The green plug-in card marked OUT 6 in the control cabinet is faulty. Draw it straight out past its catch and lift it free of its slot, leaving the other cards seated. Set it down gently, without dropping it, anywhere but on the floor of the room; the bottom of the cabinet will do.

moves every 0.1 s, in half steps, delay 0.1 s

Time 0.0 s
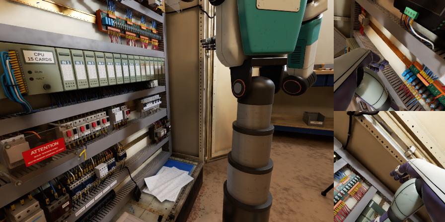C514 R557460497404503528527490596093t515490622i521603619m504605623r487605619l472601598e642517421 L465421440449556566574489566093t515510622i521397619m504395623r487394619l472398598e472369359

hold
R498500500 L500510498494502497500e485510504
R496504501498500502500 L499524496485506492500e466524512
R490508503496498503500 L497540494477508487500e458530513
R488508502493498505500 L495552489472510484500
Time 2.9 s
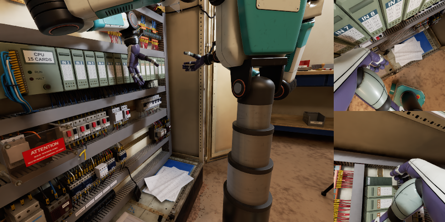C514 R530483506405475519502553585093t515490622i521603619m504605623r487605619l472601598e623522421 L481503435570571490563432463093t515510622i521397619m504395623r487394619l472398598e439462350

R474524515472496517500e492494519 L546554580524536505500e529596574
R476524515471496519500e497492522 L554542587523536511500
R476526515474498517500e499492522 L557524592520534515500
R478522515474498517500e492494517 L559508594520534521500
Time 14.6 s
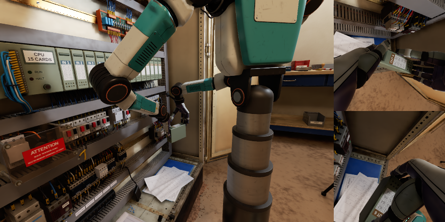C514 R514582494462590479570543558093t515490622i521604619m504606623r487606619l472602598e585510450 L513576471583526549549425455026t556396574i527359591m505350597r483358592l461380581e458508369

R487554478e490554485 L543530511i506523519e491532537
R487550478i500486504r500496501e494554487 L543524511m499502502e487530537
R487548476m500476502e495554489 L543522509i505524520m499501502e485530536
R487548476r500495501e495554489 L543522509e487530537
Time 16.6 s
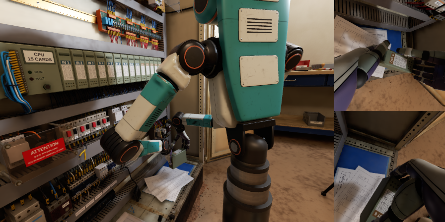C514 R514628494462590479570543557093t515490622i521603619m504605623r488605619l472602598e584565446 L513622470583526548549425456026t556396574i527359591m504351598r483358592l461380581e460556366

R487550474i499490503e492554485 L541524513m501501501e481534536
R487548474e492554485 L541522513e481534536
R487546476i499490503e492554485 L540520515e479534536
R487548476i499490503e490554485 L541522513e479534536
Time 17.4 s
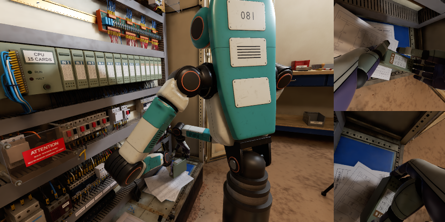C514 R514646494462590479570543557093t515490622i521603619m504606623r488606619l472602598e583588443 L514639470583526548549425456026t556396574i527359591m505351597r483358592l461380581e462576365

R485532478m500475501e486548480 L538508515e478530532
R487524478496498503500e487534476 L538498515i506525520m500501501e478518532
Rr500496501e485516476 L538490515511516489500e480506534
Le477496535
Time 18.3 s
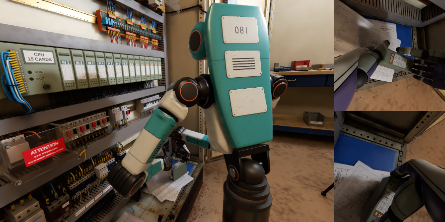C514 R514651495461590480570543558093t515490622i521603619m504606623r488606619l472602598e581598440 L514645471583526549549426455027t556396574i527359591m504350597r483358592l461380581e463584363

R489516476491498507500 L540490515507514493500
R491520477489500509500e504502497 L542492517505516495500i506528522
R491522477489500509500e508502501 L540494517505516495500
R489520478489498509500i500491503r500495502e508502503 L540494515507516495500m501501502
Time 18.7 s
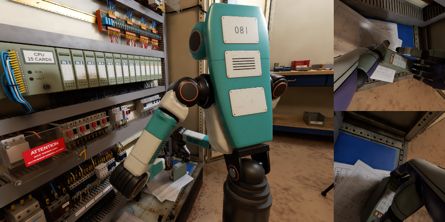C514 R514653495459589478569545557093t515490622i521603619m504606623r487606619l472602598e582598440 L514646471583529548552426457027t556396574i527359590m504350597r483358592l461380581e464585364

R487520476489498509500m500473501e506502503 L538496515507514493500
R487520476e504500502 L538496515
R485520474e502500502 L537498513m501502503
R485520474e502500502 L537500513m501503504
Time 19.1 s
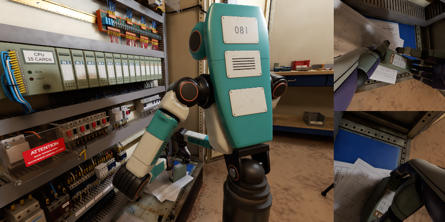C514 R515656496457587477567548556093t515490622i521603619m504606623r487606619l472602598e584598443 L515648472582532548553427458027t556396574i527359591m504350597r483358592l461380581e467587364

R485520474e502500502 L537500513
R485520474m501473501e502498502 L537498513m501503504
R500500500500500500500r500495502e500500500 L500498500500500500500
Ri500492502 Lm500503503
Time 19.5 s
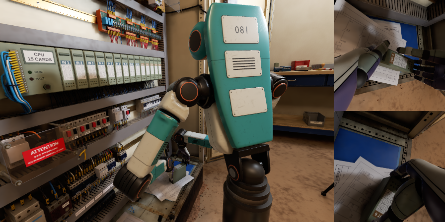C514 R514657496457588477567548556093t515490622i521601620m504603623r487605620l472602598e586597446 L514650471580533549555427459025t556396574i528361593m505352599r483358592l461380581e467588364

Ri500497501r500499500 Li503523515m499499498
Ri500503499m500481500r500501499 Lm499497496
Ri500505499m499482501 Li503516510
R496508481i500505499m499483501r500501499 L517494508i503514509
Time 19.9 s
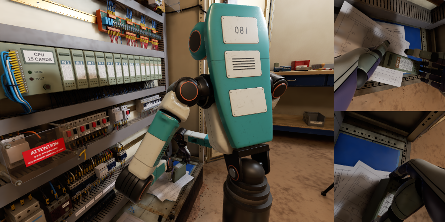C514 R515656498457588479568547557093t515490622i521598621m505600624r488604620l472602598e586597446 L513650470579535550557427462019t556396574i530372604m504351598r483358592l461380581e469588362

Ri500504499m499482501r500501499 Li503511507
Rm500482501r500501499 Li502510506
Li502508505
Rm500482501 L513494506i502507505
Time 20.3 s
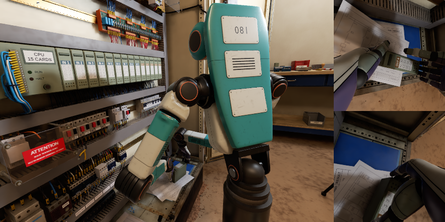C514 R515656498457588478567547557093t515490622i521603619m504603623r487606619l472602598e586597446 L513650471579535550556427461020t556396574i529371603m504350597r483358592l461380581e469588362

R500514484 L510500503i501507505
R501518488e505500505 L506504501i501506505
R507518493m499483501e513498512 L500504496i501505504
R514514498m499485501e516498514 L493500491i500504503
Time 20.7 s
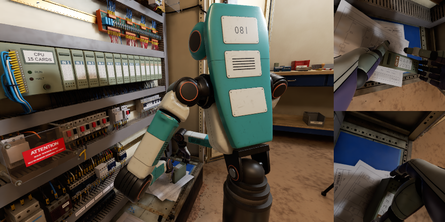C514 R514657498457587478567548557093t515490622i521603619m504601624r487606619l472602598e586597447 L513651470580534550556427460021t556396574i529369601m504350597r483358592l461380581e468588363

R520506502e518498514 L486494484i500502502
R521496507m500494500e522498517 L480484479i499500500
R523478509m500505500e526496521 L479470477i499495496
R519460510m501514499e522496519 L480454479i498492493
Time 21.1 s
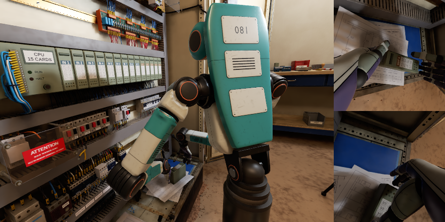C514 R518656500457587477567548556091t515490622i521603619m503589624r487606619l472602598e590596450 L509649466581533549554427459021t556396574i528370603m504350597r483358592l461380581e463584361

R513436510m501514499e514496516 L484432486i499492492
R509420505m500510499e513492522 L489418489i499495494
R510410501e523482541 L499408490
R510412497m500502499e530474554 L505410491i500498497
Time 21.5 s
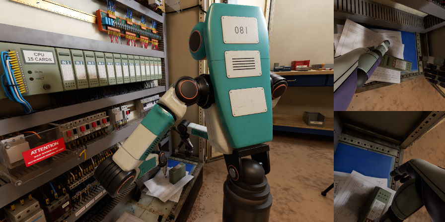C514 R520641501457587477567548556093t515490622i521603619m504604623r487606619l472602598e594595455 L506634463581533548554427459025t556396574i527361594m504350597r483358592l461380581e457575356

R513428496e528474550 L509426493
R511450495e520480537 L509450495i500499499
R506476497 L504476497
hold
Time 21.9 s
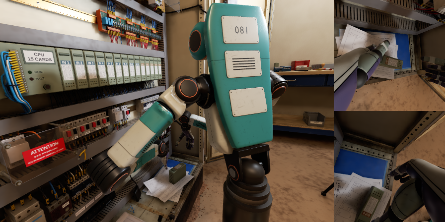C514 R522627501457587477568548556093t515490622i521603619m504605623r487606619l472602598e599590465 L508620462581533548554427459026t556396574i527360592m504350597r483358592l461380581e454570353

hold
hold
hold
hold
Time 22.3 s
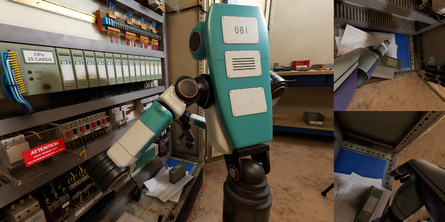C514 R522627501457587477568548556093t515490622i521603619m504605623r487606619l472602598e599590465 L508620462581532548554427458026t556396574i527360592m504350597r483358592l461380581e453569353

hold
hold
hold
hold
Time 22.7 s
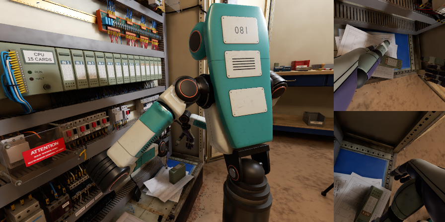C514 R522627501457587477567548556093t515490622i521603619m504605623r487606619l472602598e599590465 L508620462581532548554427458026t556396574i527360592m504350597r483358592l461380581e453569353

done
